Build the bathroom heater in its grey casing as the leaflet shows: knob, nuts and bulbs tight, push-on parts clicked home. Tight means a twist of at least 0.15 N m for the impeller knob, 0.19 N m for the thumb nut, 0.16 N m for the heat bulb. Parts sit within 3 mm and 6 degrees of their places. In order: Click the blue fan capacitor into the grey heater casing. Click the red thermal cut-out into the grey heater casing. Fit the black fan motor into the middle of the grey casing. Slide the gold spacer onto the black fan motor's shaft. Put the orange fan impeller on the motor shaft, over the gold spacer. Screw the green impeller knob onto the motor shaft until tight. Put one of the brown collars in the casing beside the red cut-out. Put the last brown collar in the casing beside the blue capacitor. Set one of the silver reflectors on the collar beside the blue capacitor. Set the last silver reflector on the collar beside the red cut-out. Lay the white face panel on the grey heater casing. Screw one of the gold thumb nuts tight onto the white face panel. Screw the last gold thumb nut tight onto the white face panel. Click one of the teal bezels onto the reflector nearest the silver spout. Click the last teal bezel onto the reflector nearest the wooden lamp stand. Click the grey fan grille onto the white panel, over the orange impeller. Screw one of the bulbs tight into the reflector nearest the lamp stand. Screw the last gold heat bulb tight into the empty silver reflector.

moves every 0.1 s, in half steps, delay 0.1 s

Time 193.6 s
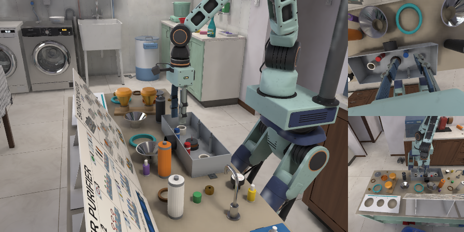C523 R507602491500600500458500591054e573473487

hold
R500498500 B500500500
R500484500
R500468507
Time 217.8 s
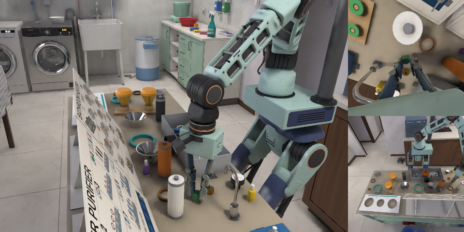C523 R520619410500600500414500552022e579499453

R499420524501470498500
R500422547503450500500e507444550
R500440567503436500500e506442559
R500462583501430498500e496444565
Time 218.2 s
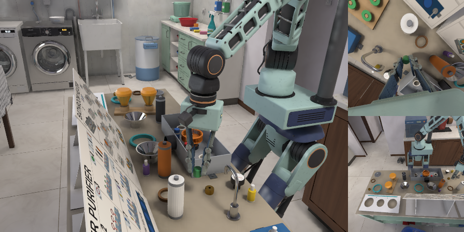C523 R520603418500600500403500525022e580489461

R501480593501426498500
R501492598503426500500
R501498598503426500500
R501500598503426500500
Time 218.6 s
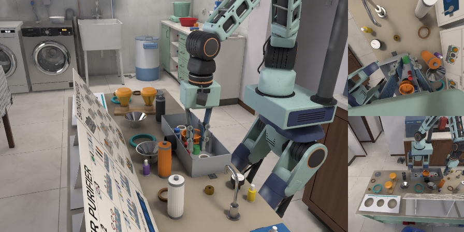C523 R520599438500600499405500469022e579477476

R500500597503426500500
R501500598500426500500
R503500597501426498500e502478554
R503500597503426500500
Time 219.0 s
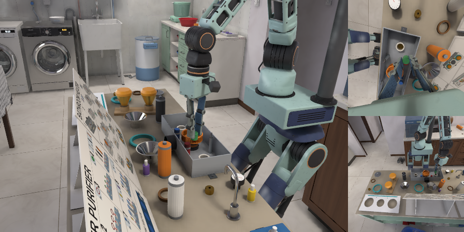C523 R521599460500600499436500423022e577471491

R500502590503430500500
R500510577503438500500
R501520558502452501500
R500522530502474501500
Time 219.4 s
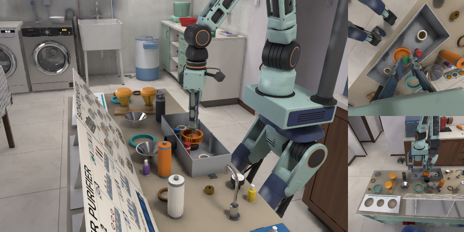C523 R521600478501600500480500402022e577467501

R500520510
R499512502501498498500
R500504500
hold
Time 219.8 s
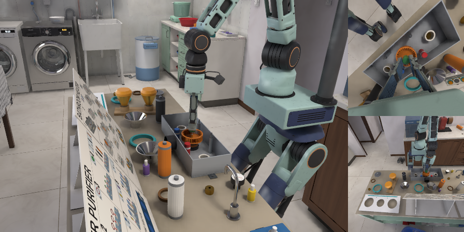C523 R521604481501600501488501401022e575468501

hold
R498508499
R498514499497500500500
R498516499
R500516500
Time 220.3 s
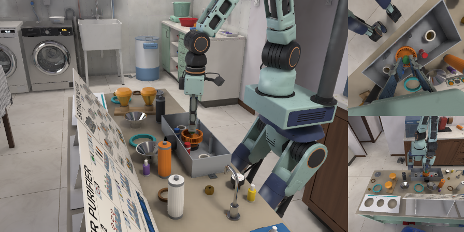C523 R521605481501600500488500401022e573469501

R500516500
R500516500
R500518500
R500516500
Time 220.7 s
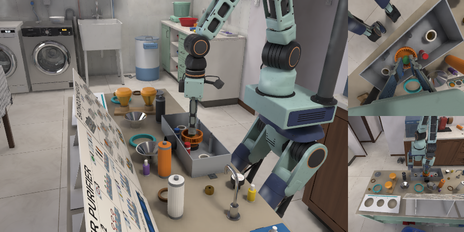C523 R521608481501600499488499401022e571470500

R500506500
hold
hold
R498504499500550500500
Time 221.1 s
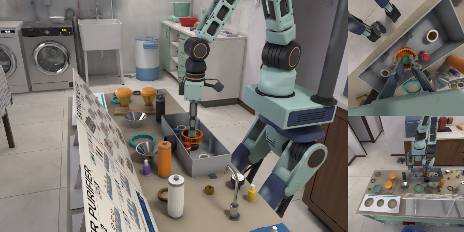C523 R521610481501600499488499401021e570470499

R498504499500598500500e510504473
R500504500500616500500
R500504500500618500500
R500504500498616499500e511508468
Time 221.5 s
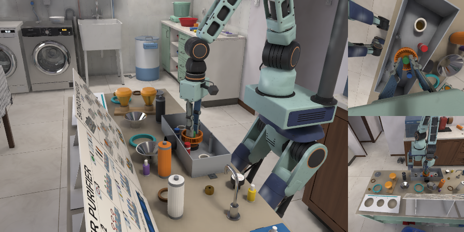C523 R521610481500600499436500424022e572471495

R500504500498616499500
R500504500501618498500
R500502500501618498500
R500502500500616500500e516514462
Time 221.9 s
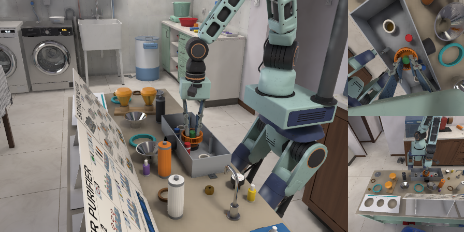C523 R521610481500600499400500502022e575472489

R500502500498618499500
R501502498500618497500
R501502498500616497500e516520455
R501502498500614497500
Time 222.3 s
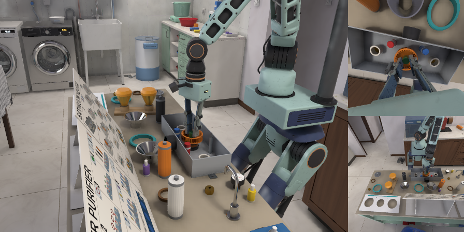C523 R520610481500600499438501579021e579475481

R501502498500618500500
R501502498500616500500e520526453
R501502498498616499500
R501502498498618499500e518536449
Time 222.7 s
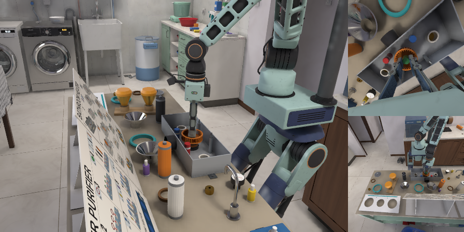C523 R520610481500600500521500598021e583479471

R501502498498618499500
R502502497500616500500
R502502497500616500500e519542452
R502502497498616499500
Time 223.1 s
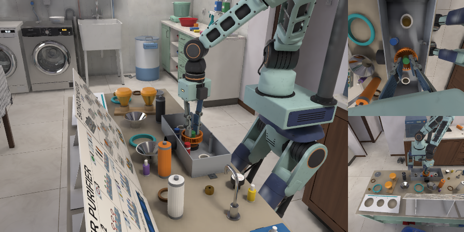C523 R520610481500600500589500546021e587487461

R502502497498614499500
R502502497500618500500e516548459
R502502497501608498500
R502502497501568498500
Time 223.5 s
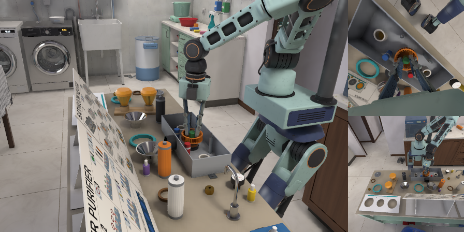C523 R520610481500600499592500461021e590496452

R502502497498524499500
hold
hold
R502502497500500500510
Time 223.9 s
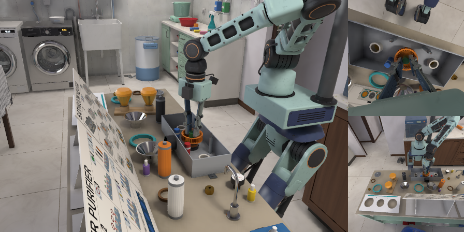C523 R520610481500600500576500435021e591499450

R502502497500500500505
hold
hold
R500498500498474499500e495494506
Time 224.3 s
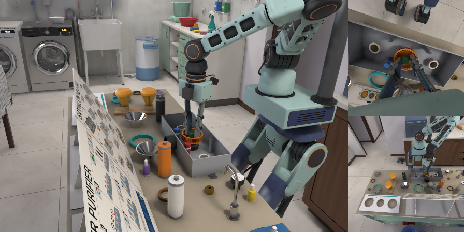C523 R521611481500600500576500435027e591499449

R500498500500428500500
R500500500500398500500
R500500500500390500500e486460535
R497500500500388500500
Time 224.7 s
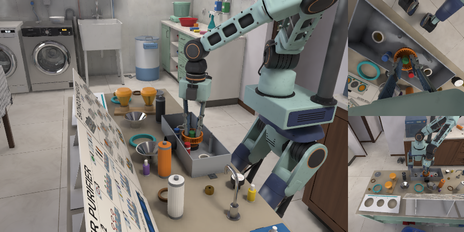C523 R521611481501600499597499476027e590494454

R498500499500386500500
R500498500500386500500e486462542
R500498500500390503500
R499500502500388503500
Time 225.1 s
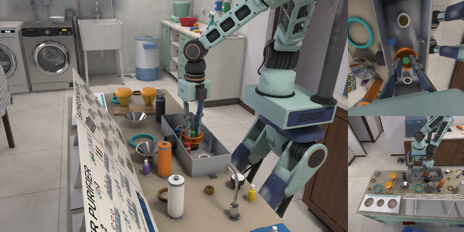C523 R521611481501600499582499558027e586486462

R499500502500388500500e480470543
R500500500500386500500
R500500500500388500500
R500500500500390500500e483480540
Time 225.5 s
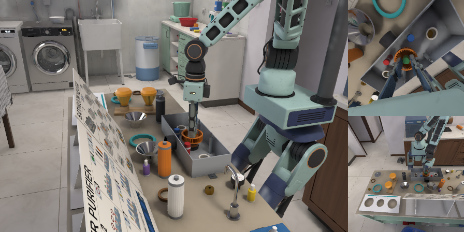C523 R521611481500600499509501600027e582479473

R498500499502388501500
R500500500502388501500
R500498500500388500500e484484535
R500500500500388500500
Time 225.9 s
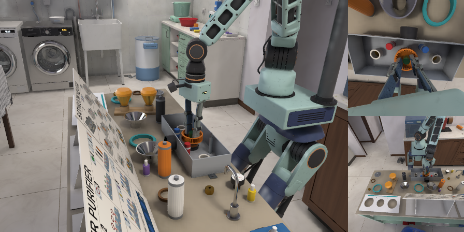C523 R521611480500600500430500572027e578475482

R500500500500390500500
R502500501500390500500e487492530
R500500500500388500500
R500500500500388500500
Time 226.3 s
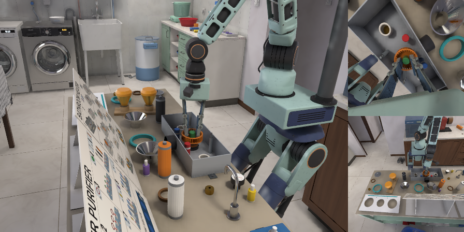C523 R521611481501600499400501494027e575472489

R499500502499388502500
R500500500499414502500
R500500500500460500500
R500500500500492500484
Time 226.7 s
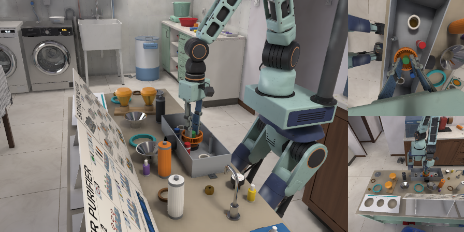C523 R521611481501600499434500425027e572471495

hold
hold
hold
hold
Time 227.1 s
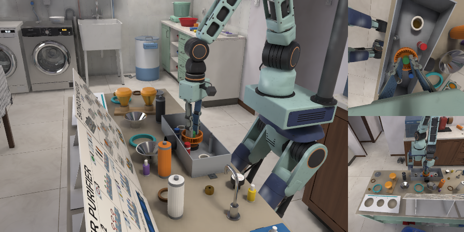C523 R521611481501600499437500423022e571471495

R500500500500500500500
R500500500500526500500e506502485
R500500500500572500500
R500500500501602498500
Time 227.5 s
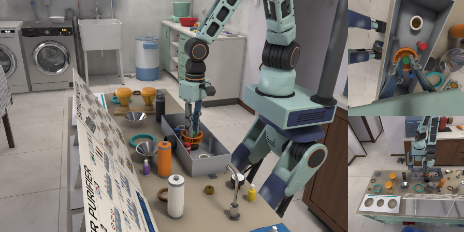C523 R521611481501600499431500428022e572471494

R500498500501610498500
R500498500500612500500e516508469
R500498500500612500500
R500498500501612498500
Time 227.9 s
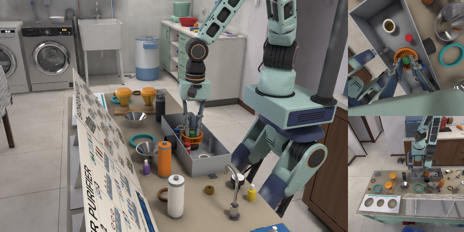C523 R521611481500600499400500501021e575472488

R500498500498612499500e515514464
R500498500498612499500
R500498500501612498500
R500498500501614498500
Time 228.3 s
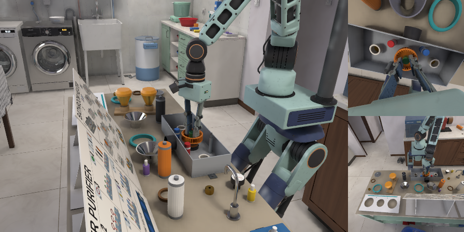C523 R521611481500600499435501576021e578475481

R500498500500612500500e520522457
R500498500500612500500
R500498500500612500500e519528454
R500498500500614500500
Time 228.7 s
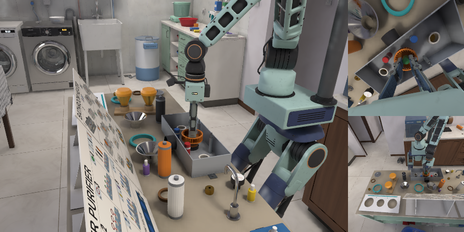C523 R520611481501600500515500599021e582480472

R500498500500612500500e519534454
R500498500500612500500
R500498500500612500500e519540454
R500498500500614500500
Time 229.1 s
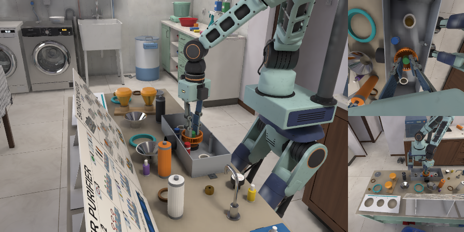C523 R520611481501600499585500553021e586487462

R500498500500612500500
R500498500500612500500e514544461
R501498498501612498500
R501498498501586498500
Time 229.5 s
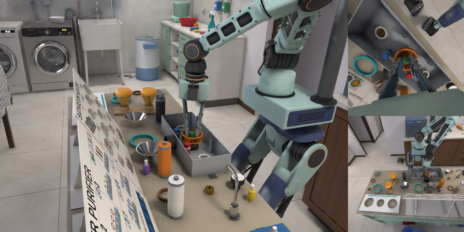C523 R520611481500600499595499469021e590496453

R500498500500542500500
R500498500500510500500
hold
hold
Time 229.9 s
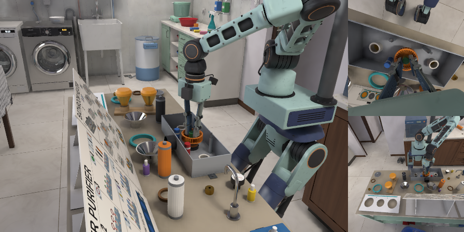C523 R520611481501600500576499435021e591500449

R501498498500500500510
R501498498500500500505
hold
hold
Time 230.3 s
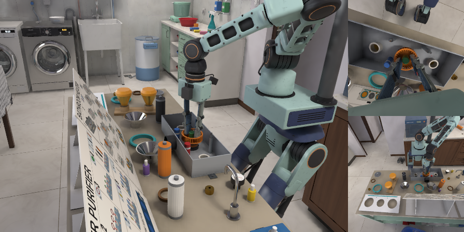C523 R520611481501600500576499435030e591500449

hold
hold
R499500502500474500500
R499500502500428500500e494476518
R500500500500398500500
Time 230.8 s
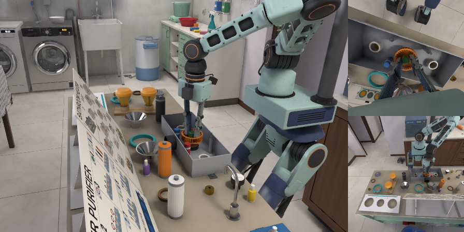C523 R520611481501600500581499441027e590499450

R500500500500390500500
R500498500499388502500e487460538
R500498500499388502500
R500500500502386501500
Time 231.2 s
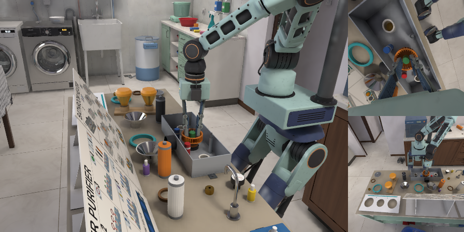C523 R520611481501600499598499518027e588491457

R499500502502388501500
R500498500500390500500e483468542
R500498500500390500500
R498500499500388500500
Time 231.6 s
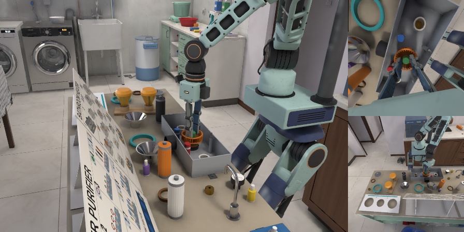C523 R521611481501600500550500587027e584482467

R500500500500388500500e483476542
R500500500500388500500
R501500498500388500500
R500500500499388502500e485482536
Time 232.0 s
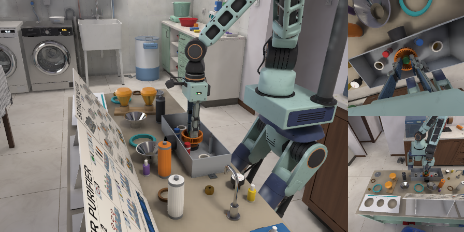C523 R521611481501600500467501594027e580477477

R500500500499390502500
R500500500502390501500
R499498502502388501500
R500500500500388500500
